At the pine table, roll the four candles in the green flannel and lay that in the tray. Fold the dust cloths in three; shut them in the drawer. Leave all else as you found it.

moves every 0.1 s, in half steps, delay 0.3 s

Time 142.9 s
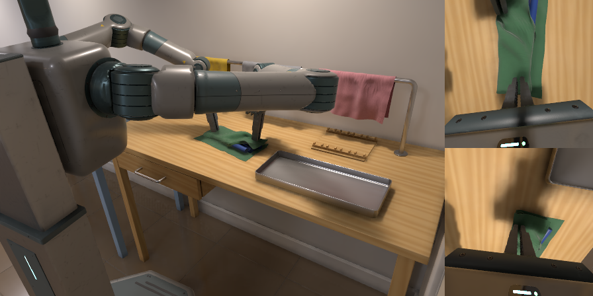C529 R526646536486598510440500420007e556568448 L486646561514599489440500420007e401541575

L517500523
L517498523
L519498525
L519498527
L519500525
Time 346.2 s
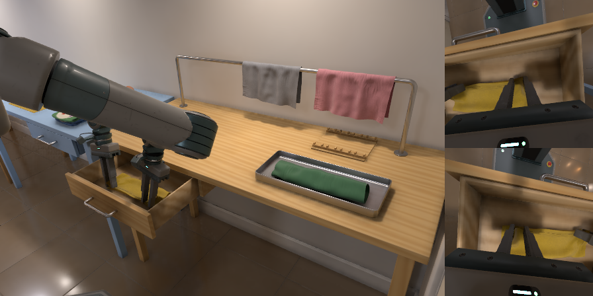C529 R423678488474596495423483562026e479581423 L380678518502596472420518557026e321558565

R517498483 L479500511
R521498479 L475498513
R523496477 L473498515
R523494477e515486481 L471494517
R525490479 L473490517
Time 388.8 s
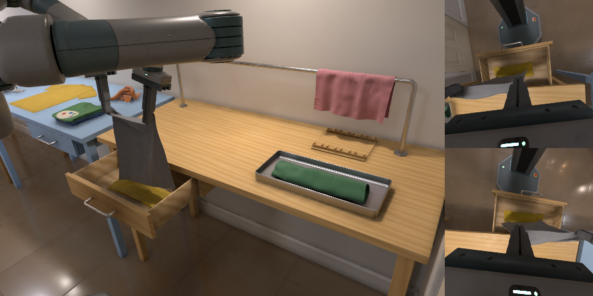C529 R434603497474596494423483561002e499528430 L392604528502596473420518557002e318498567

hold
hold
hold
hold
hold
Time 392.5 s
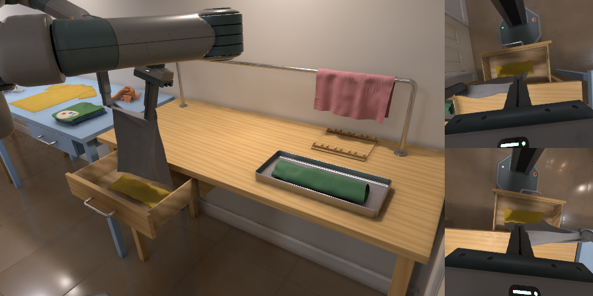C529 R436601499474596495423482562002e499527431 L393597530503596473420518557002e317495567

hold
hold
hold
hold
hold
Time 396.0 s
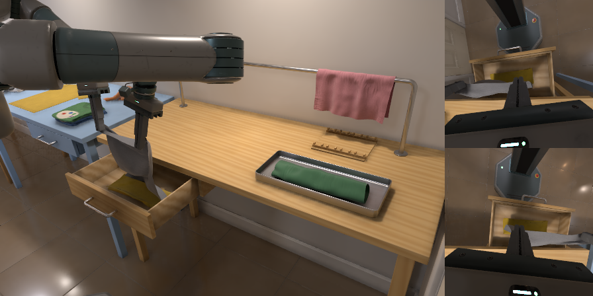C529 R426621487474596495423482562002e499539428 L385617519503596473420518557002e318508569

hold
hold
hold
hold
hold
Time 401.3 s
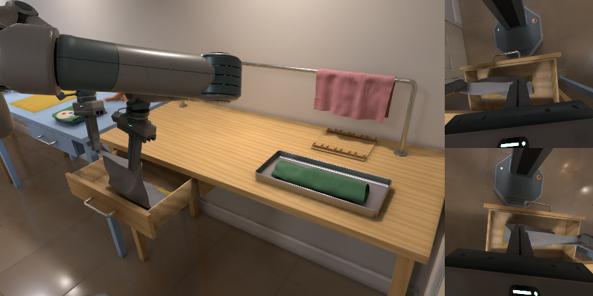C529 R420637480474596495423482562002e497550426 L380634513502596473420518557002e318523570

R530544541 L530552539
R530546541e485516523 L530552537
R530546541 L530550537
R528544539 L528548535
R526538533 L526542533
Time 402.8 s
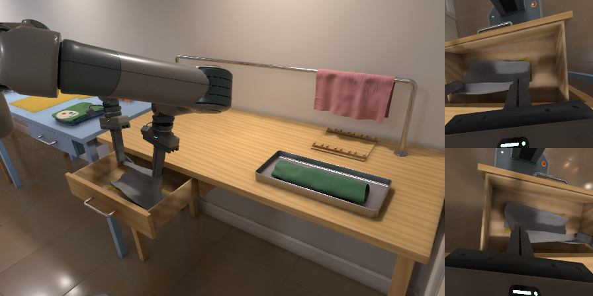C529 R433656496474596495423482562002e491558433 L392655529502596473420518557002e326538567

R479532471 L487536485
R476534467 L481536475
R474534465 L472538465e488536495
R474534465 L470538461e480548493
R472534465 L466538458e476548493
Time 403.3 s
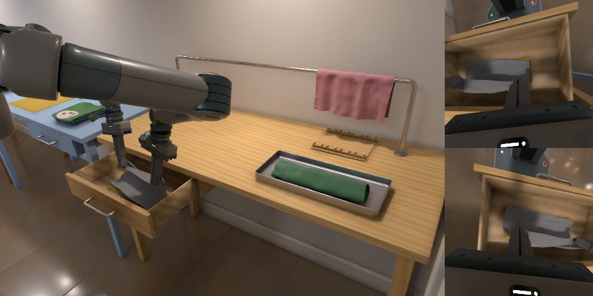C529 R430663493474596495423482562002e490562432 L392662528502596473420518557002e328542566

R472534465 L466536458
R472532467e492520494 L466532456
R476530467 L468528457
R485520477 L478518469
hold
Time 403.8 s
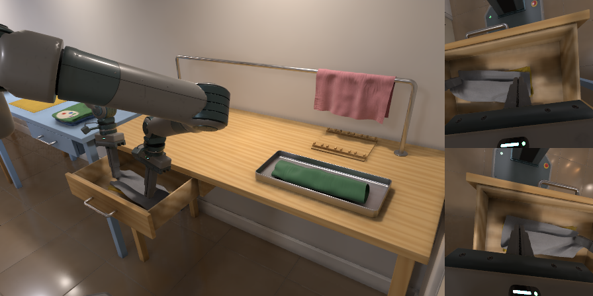C529 R425670486474596495423482562002e489567429 L386670520503596473420518557002e324550565

hold
hold
R498498500
hold
hold
hold
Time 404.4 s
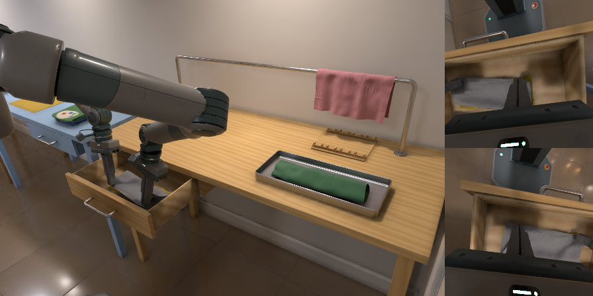C529 R422674482474596495423482562002e488569428 L383673516502596473420518557002e323553564

R500498498500500500524 L498498498500500500524
hold
hold
hold
hold
R500498498 L498498500
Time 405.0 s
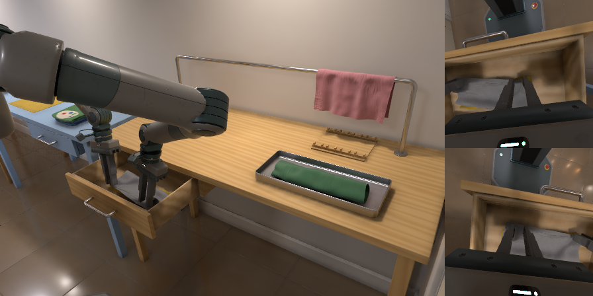C529 R422674482474596495423482562026e488569428 L383673516502596473420518557026e323553564

R502496496 L496496502
R506496494 L492496504
R508496492 L486496509
R511496487 L481498511
R515496483 L477498513e468506504
R519496479 L473498513e458510504
R523496477 L471496515e458514502
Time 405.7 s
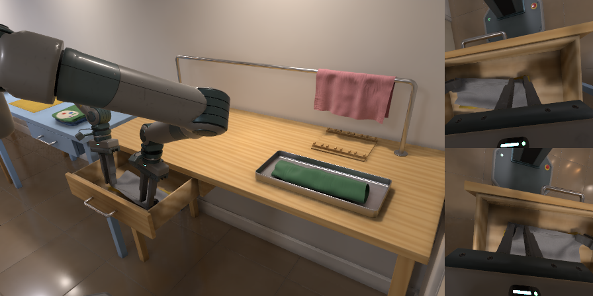C529 R424673481474596495423482562026e489569427 L381673517502596473420518557026e322553564

R521494479 L471492517e460504504
R521486481 L475486517
R517470487 L481468515
R514450491 L489448513
R512426499 L495424512
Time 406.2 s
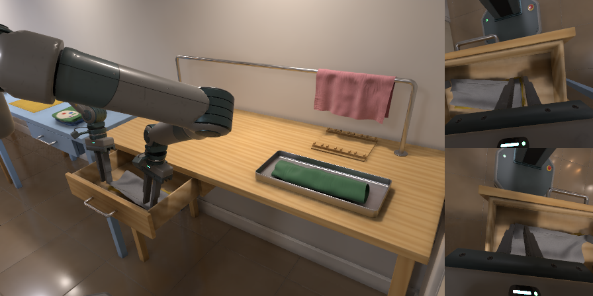C529 R428672478474596495423482562026e491567422 L376672520502596473420518557026e315554565

R508406504e524446497 L500408510
R508392508e524436503 L504394510
R508390508 L504392510
R506420506 L504420508
R502456502 L502456504
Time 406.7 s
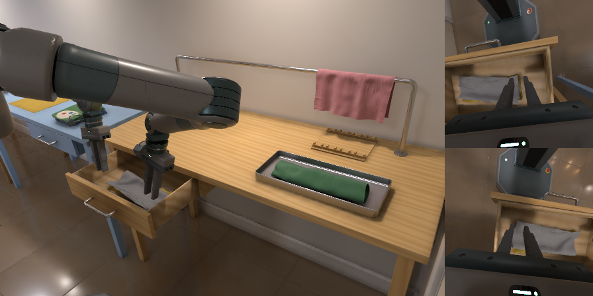C529 R431660477474596495423482562026e495561419 L374659523503596473420518557026e309547568

L500486498
hold
hold
hold
R510484504506498498529 L510484502504504494529
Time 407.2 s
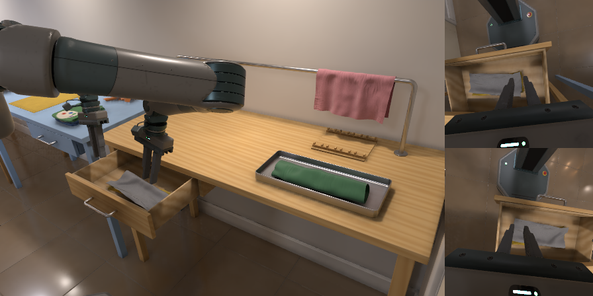C529 R432647478474596495423482562026e498552419 L375647524502596473420518557026e306538569

R527466511512496493500 L522466505508508490500e506474504
R547440522519492489500 L541442512513512481500
R561424527525490487500 L557424513517514477500
R578418530529488485500 L573418515519516473500
R590418530531488484500 L585420514521518471500
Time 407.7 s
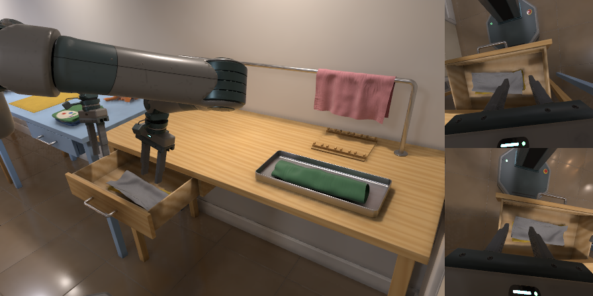C529 R434644479476597498422482560055e499551418 L377644525505597475422520559055e306536570

R600428529533488484500e519448431 L597428513521520469500
R607438525531488484500 L607438513521520469500
R611446523533488484500 L617446510521518469500
R613454519531490482500 L621454508519518469500e560492493
R615458517531490482500 L623456508519518469500e564494491
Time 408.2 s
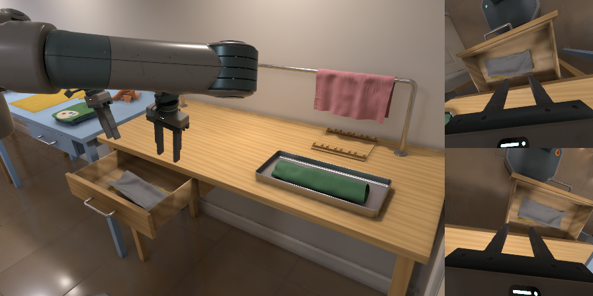C529 R452628486485597517416478549055e504540406 L394629529522597487434525571055e309528570

R613462515531490482500 L623460508519518469500
R615464515531488484500 L623462508521518469500
R615468515529490485500 L622466506521516471500
R615472515529490485500e495486440 L624470504521516471500
R615476515531490482500 L624472504519516471500
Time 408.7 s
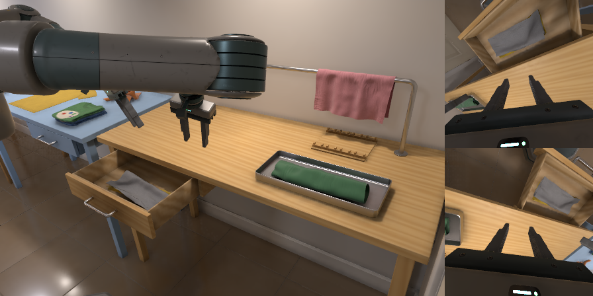C529 R476620490494592538410479537055e506534388 L419620531541591496450526583055e320525569

R617480514531488482500 L624476506519518469500
R615484513531488482500 L624480506521518469500
R615488513531490482500 L624482506521518469500
R613492513531490484500 L624488504521518469500
R613498511531490484500 L620492504519518469500
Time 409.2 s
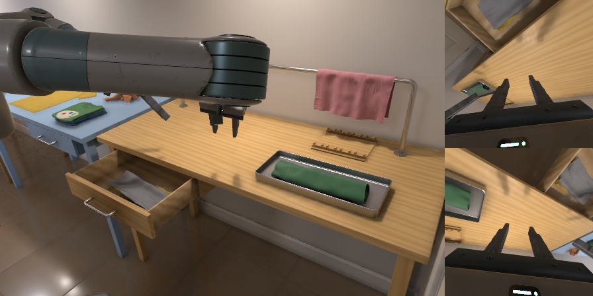C529 R500615493499582557405482525055e504532375 L446614532558581501466523591055e334528566

R609500513531490484500e494538494 L616494504519516469500
R605502511529490483500e490560494 L608496505519516471500
R599504509527492485500e486576499 L602498503517514473500
R594504507525492485500 L602498503517514473500
R596504507527490485500 L606500501517516473500
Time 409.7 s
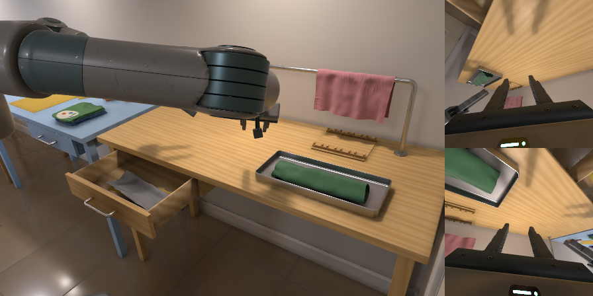C529 R524614496502568574402488514055e503535370 L472612533574567503483515597055e346537561

R596504507527490485500 L606500501519516473500
R584504506525492487500 L592498502517514475500e552564447
R564502505521494489500 L568500501513510481500e540562454
R536498502 L536500502
L514498503
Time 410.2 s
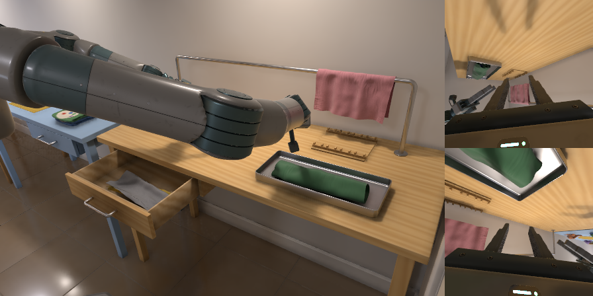C529 R545616498502553585400496505055e500552371 L495612534586552501496504600055e357547552

L500496502
hold
hold
hold
hold
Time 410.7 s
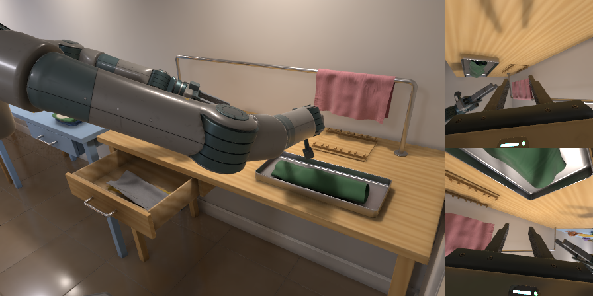C529 R552616498502546589400499503055e498560375 L502612534589546500500500600055e362554547

R496496500
R494496500
R494496500
R494496500
hold
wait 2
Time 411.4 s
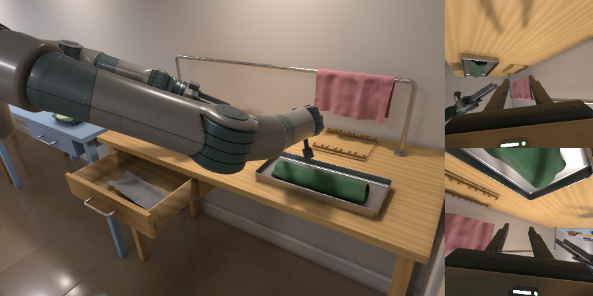C529 R552616498502546589400499503055e498560375 L502612534589546500499500600055e362555547

B503497500
B508490500
B517479500
R504502500500500500500 L502502498500500500500 B525469500
R506504500 B532461500
B536455499
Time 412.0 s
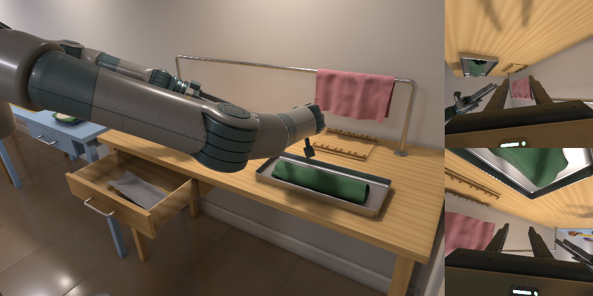C529 R554615499502546589400500503055e500560375 L504612534589546500499500600055e364555547

B540450499
B542447500
B543447500
L496498500 B542448500
B539452499
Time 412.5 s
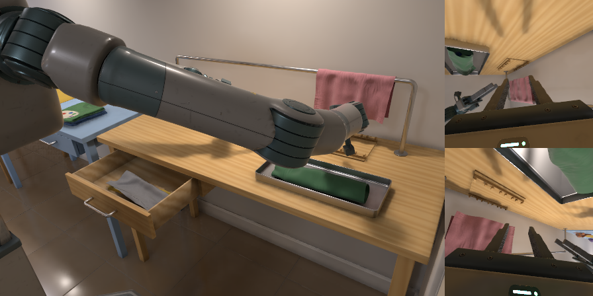C529 R583616499503546589400500503055e525560376 L534612535589546500500500600055e390555548

B534457500
B529464499
B522473500
B514483500
hold
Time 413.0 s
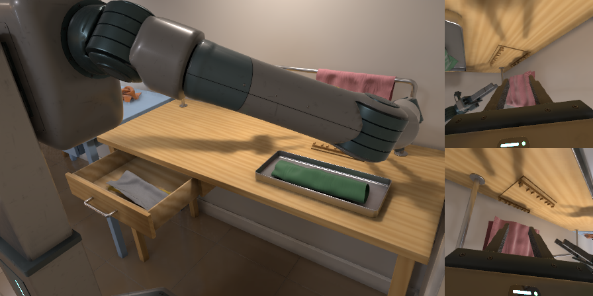C529 R615617501502546589400499503055e558560377 L566613536589546500500500600055e422555549

hold
hold
hold
hold
hold
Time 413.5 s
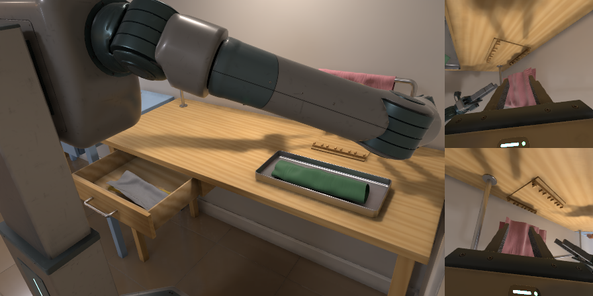C529 R622616501502546589400500503055e568560377 L572612536589546500500500600055e432555550

hold
hold
hold
hold
hold
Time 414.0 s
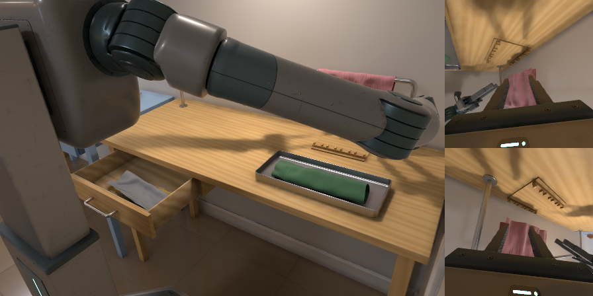C529 R623616501503546589400499503055e568560378 L573612536589546500500500600055e432555549

hold
hold
R502498502500500500485 L500500504500500500491
R508500504 L503502512
R518504507 L511508519e517504485
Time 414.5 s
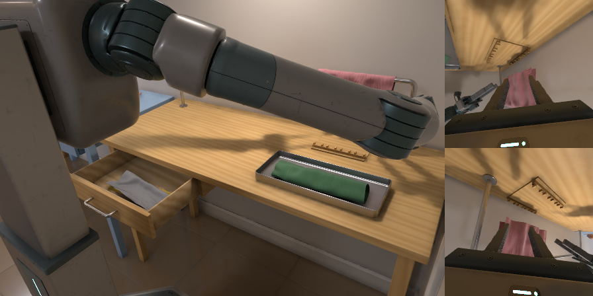C529 R622616501503546589400500503055e568560378 L573612536589546500500500600055e432555549

R524508509 L515514525e523502481
R529510513 L519518527
R529510515 L521518529
R521512521 L525516521
R513514525 L529516515
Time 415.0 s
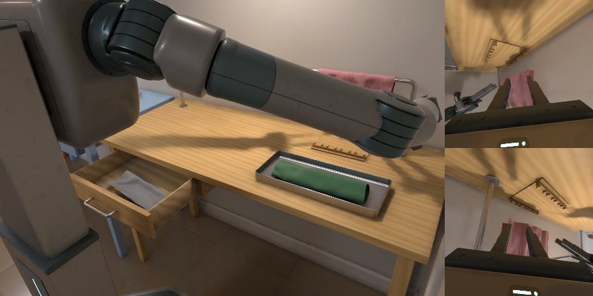C529 R626618502502546589400499503040e568561381 L575614540589546500500500600046e434555548

R505512526 L526514507
R499508524 L520510503
R497504514 L510504500
hold
hold
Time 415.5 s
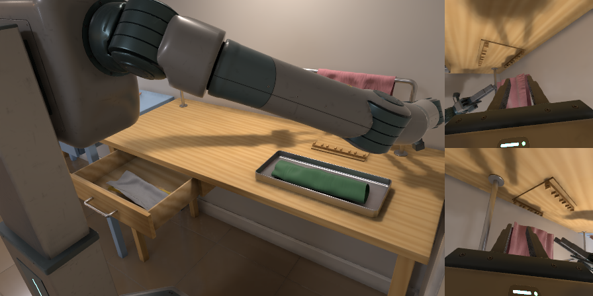C529 R630621507502546589400499503040e568564391 L581618543589546500500500600046e442553543

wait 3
R498496498 L494498496
R498496498
hold
L494498496
R496496498
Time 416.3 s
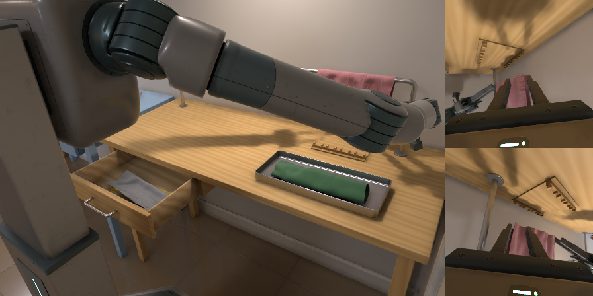C529 R630622508502546589400499503040e567565393 L583619544589546500500500600046e444553541

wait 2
R496498502 L500500498
R496502508 L504502498
R495504516 L512506497
R495508522 L516510497
R495508526 L520512497
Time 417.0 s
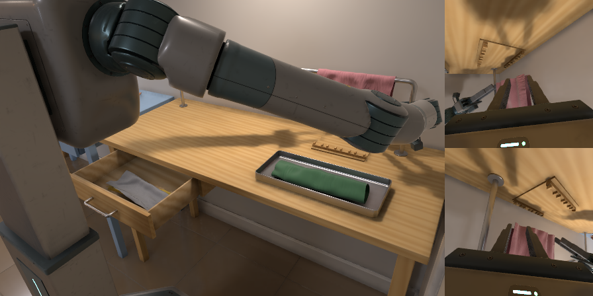C529 R630621508503546589400499503040e567565393 L582619543589546500500500600046e444553541

R495510526 L520510497
R495506522 L516506497
R495504516 L510502498
L504500498
R496498502
